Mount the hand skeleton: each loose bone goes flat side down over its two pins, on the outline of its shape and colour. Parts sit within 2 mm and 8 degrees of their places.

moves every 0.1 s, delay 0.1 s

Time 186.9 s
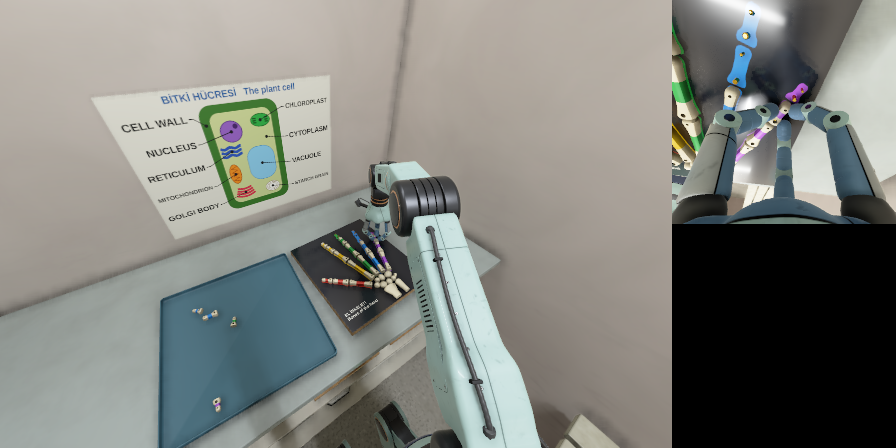C540 R540653413504600495595498532014t500484646i512508646m488507645e539562335

R500500500t500497500i503501500m497502500
Rt500495500i505502500m495503500
Rt500493500i507503500m492503501
R500499501t500495500i505502501m494502501
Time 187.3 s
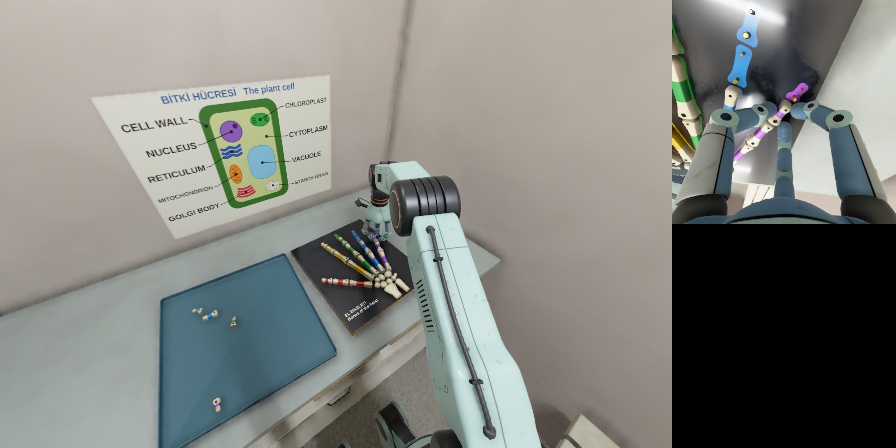C540 R540653413504600494595498532021t500480646i515510646m485510645e539562335

R500496501t500498500
R500494500
R500490499i501500500
R499486499
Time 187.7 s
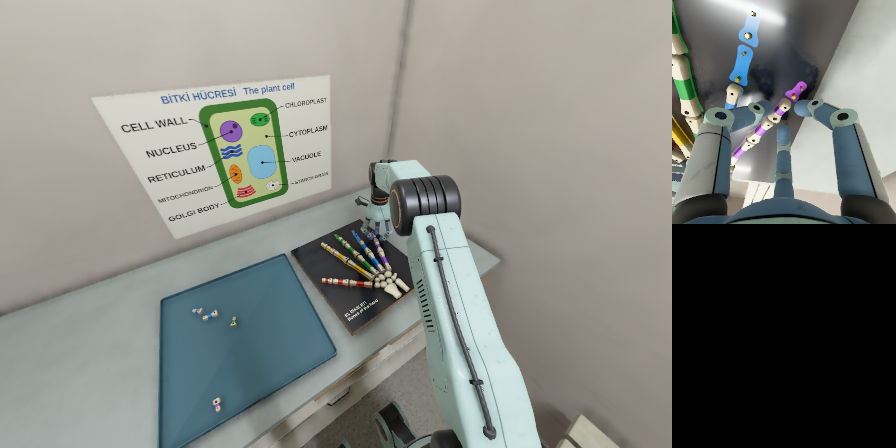C540 R540651413504600494595498532030t500477646i519511647m480511646e539561334

R495483496
R488483491500501500500
R476486483
R466489475500501501500
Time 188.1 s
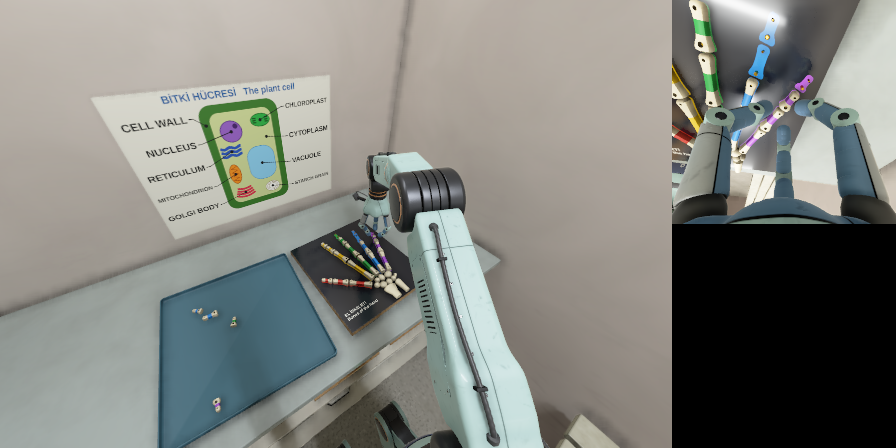C540 R536644411504600495595498531030t500477646i520511646m480511646e538557332

R457492468
R452495463500502501500
R450498462501502500500
R449499462501502500500
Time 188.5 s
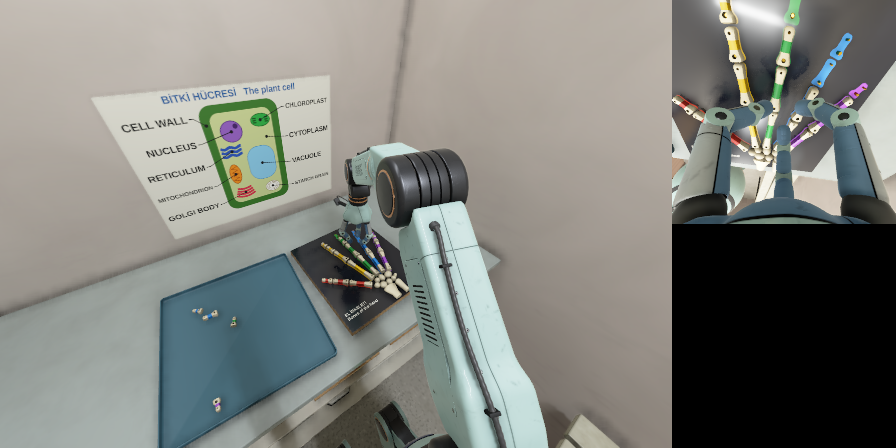C540 R517642396503600496596499529030t500477646i520511646m480511646e530545322

R449499463500502501500
R449500462
R450500462500501501500
R449500461501502501500
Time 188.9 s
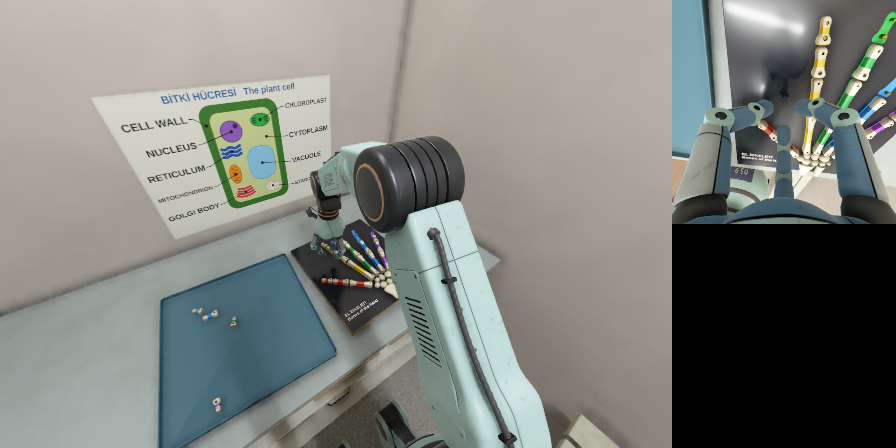C540 R492641378502600497596499527030t500477646i520511646m480511646e519536309

R448499461
R449500462500502501500
R450500463
R449500463500502501500
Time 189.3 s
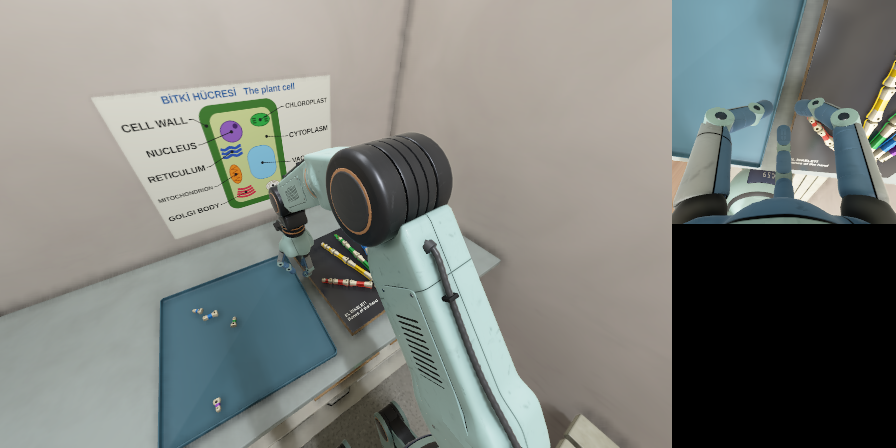C540 R469641361502600498597499524030t500477646i520511646m480511646e512534302

R449503462501502501500
R449507462
R450509462500501501500
R453510465500502502500
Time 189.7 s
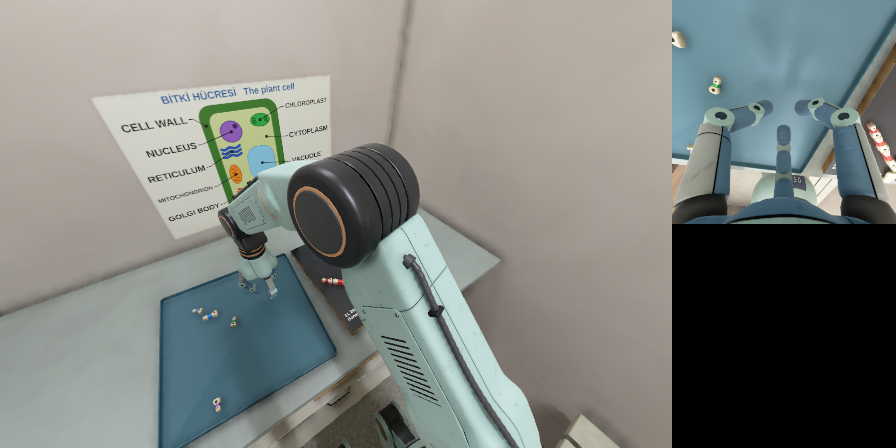C540 R449643347501600499598499522030t500477646i520511646m480511646e505535298

R460513470
R468513477500501501500
R479514485
R488514491
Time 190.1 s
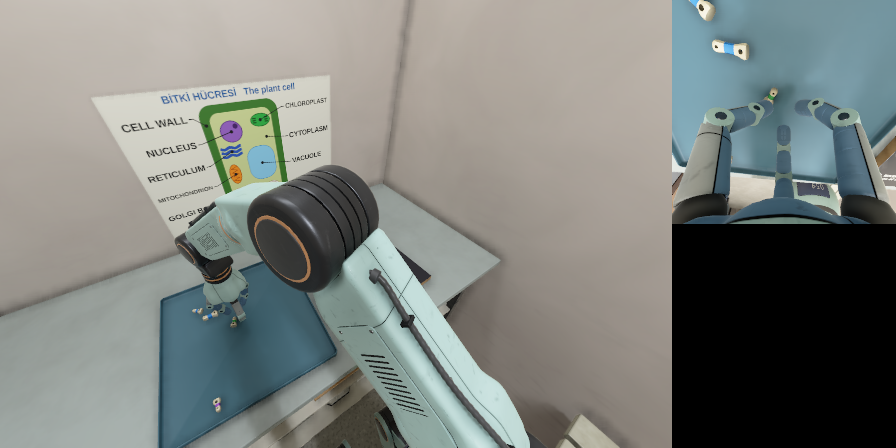C540 R433649334500600500598500520030t500477646i520511646m480511646e496539295

R495509496
R499504499
R500501500
R500501500
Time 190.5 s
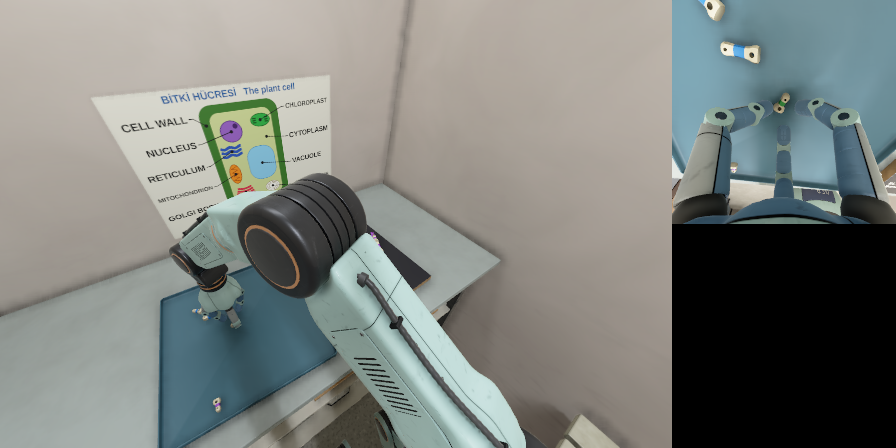C540 R431652333500600499598500520030t500477646i520511646m480511646e493542295

hold
hold
hold
R501504501
R501509502501500500500
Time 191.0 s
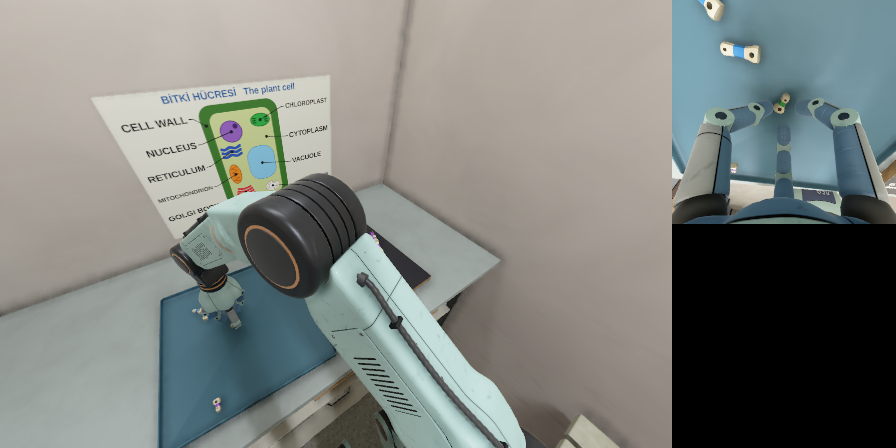C540 R431653333500600499598500520030t500477646i520511646m480511646e492542295

R500511501
R500512500
R500510500
R500506501
